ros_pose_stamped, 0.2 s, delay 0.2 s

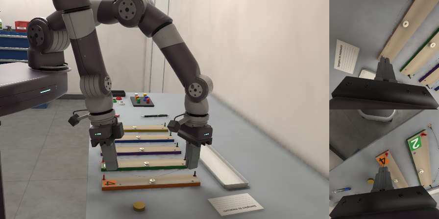R 378 71 889, 20 6 -98, -28 96 0, 1. L 562 201 886, 1 0 -100, -84 54 -1, 1. Camera 793 -583 1286, -37 88 -29, 91 40 7
right_pose: {position: {x: 0.3781, y: 0.0706, z: 0.8892}, orientation: {x: -0.138, y: 0.985, z: 0.015, w: 0.103}}
right_gripper: {position: 0.0014}
left_pose: {position: {x: 0.5623, y: 0.2009, z: 0.8859}, orientation: {x: -0.477, y: 0.879, z: -0.003, w: 0.002}}
left_gripper: {position: 0.0014}

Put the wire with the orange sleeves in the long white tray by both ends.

right_pose: {position: {x: 0.3965, y: 0.0792, z: 0.8917}, orientation: {x: -0.200, y: 0.972, z: -0.008, w: 0.122}}
right_gripper: {position: 0.0000}
left_pose: {position: {x: 0.5611, y: 0.2310, z: 0.8883}, orientation: {x: -0.535, y: 0.845, z: -0.029, w: 0.008}}
left_gripper: {position: 0.0000}
